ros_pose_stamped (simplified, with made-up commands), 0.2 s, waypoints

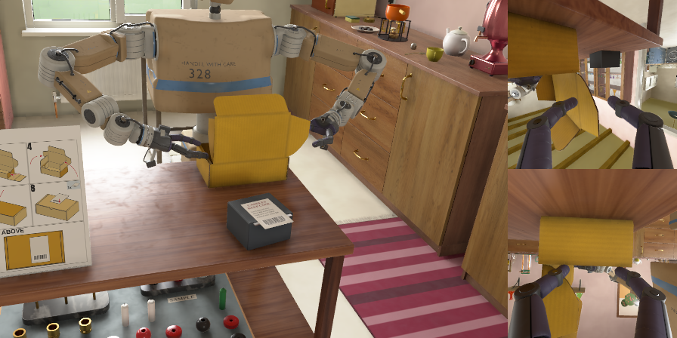R 416 -131 885, -2 95 -32, -100 -2 0, 70, tips 0 -43 146, 0 43 146. L 484 168 919, 62 -78 -9, 78 63 -1, 45, tips 0 32 146, 0 -30 146. Base. Camera 1732 -436 1497, -84 30 -44, 31 95 6
right_pose: {position: {x: 0.4161, y: -0.1308, z: 0.8850}, orientation: {x: -0.583, y: 0.568, z: 0.415, w: 0.407}}
right_gripper: {position: 0.0698}
right_thumb: {thumb_x: 0.0000, thumb_y: -0.0435, thumb_z: 0.1459}
right_index: {index_x: 0.0000, index_y: 0.0429, index_z: 0.1464}
left_pose: {position: {x: 0.4839, y: 0.1677, z: 0.9191}, orientation: {x: 0.317, y: 0.668, z: -0.293, w: 0.606}}
left_gripper: {position: 0.0455}
left_thumb: {thumb_x: 0.0000, thumb_y: 0.0316, thumb_z: 0.1457}
left_index: {index_x: 0.0000, index_y: -0.0305, index_z: 0.1463}
base: {forward: 0.0000, left: 0.0000, turn_left: 0.000}

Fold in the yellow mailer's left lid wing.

right_pose: {position: {x: 0.4143, y: -0.1287, z: 0.8709}, orientation: {x: -0.583, y: 0.572, z: 0.412, w: 0.403}}
right_thumb: {thumb_x: 0.0000, thumb_y: -0.0437, thumb_z: 0.1459}
right_index: {index_x: 0.0000, index_y: 0.0427, index_z: 0.1468}
left_pose: {position: {x: 0.4871, y: 0.1480, z: 0.9181}, orientation: {x: 0.316, y: 0.670, z: -0.293, w: 0.604}}
left_gripper: {position: 0.0460}
left_thumb: {thumb_x: 0.0000, thumb_y: 0.0318, thumb_z: 0.1458}
left_index: {index_x: 0.0000, index_y: -0.0308, index_z: 0.1462}
base: {forward: 0.0000, left: -0.0002, turn_left: 0.000}
